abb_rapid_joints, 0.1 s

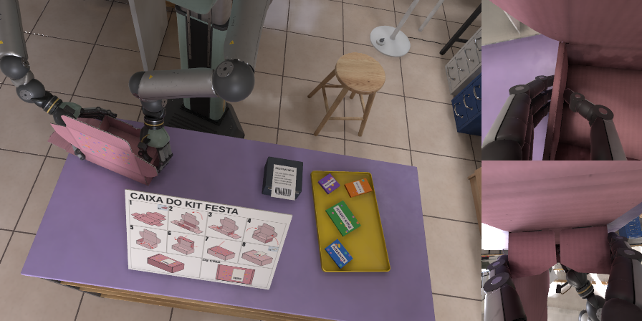R joints 62 46 -92 85 -33 30 -52, 527 -74 865, -3 84 -54, -100 -3 -1, 126, tips 0 -89 136, 23 76 146, 0 79 144, -23 82 140. L joints 85 21 -118 106 -73 -43 -88, 534 141 853, 50 19 -85, 11 -98 -16, 3, tips 0 10 142, 23 -12 146, 0 -11 146, -23 -11 145. Torso joints 786. Base. Camera 907 504 1899, -44 -10 -89, -41 91 10
T_ROB_R: MoveAbsJ [61.7,45.7,-91.7,84.9,-32.7,30.2,-52.3], vmax, fine, tool0;
T_ROB_R: g_MoveTo 126.1;
T_ROB_R: Set_thumb [0.0,-89.3,136.3];
T_ROB_R: Set_index [23.0,76.3,145.6];
T_ROB_R: Set_middle [0.0,79.2,143.6];
T_ROB_R: Set_ring [-23.0,81.9,140.4];
T_ROB_L: MoveAbsJ [85.2,20.8,-117.7,106.1,-72.9,-43.0,-87.9], vmax, fine, tool0;
T_ROB_L: g_MoveTo 3.3;
T_ROB_L: Set_thumb [0.0,9.7,142.5];
T_ROB_L: Set_index [23.0,-11.8,145.8];
T_ROB_L: Set_middle [0.0,-11.3,145.9];
T_ROB_L: Set_ring [-23.0,-10.9,145.4];
Set_torso [785.7];
Set_base [0.0,0.0,0.0];

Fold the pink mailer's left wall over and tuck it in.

T_ROB_R: MoveAbsJ [61.5,45.7,-91.6,84.9,-32.4,30.1,-52.3], vmax, fine, tool0;
T_ROB_R: Set_thumb [0.0,-81.9,140.5];
T_ROB_R: Set_index [23.0,63.3,149.6];
T_ROB_R: Set_middle [0.0,76.0,145.2];
T_ROB_R: Set_ring [-23.0,81.1,140.8];
T_ROB_L: MoveAbsJ [84.0,18.7,-118.1,103.4,-74.2,-42.7,-86.7], vmax, fine, tool0;
T_ROB_L: g_MoveTo 0.0;
T_ROB_L: Set_thumb [0.0,-9.3,132.5];
T_ROB_L: Set_index [23.0,0.3,140.8];
T_ROB_L: Set_middle [0.0,1.7,140.9];
T_ROB_L: Set_ring [-23.0,1.1,141.4];
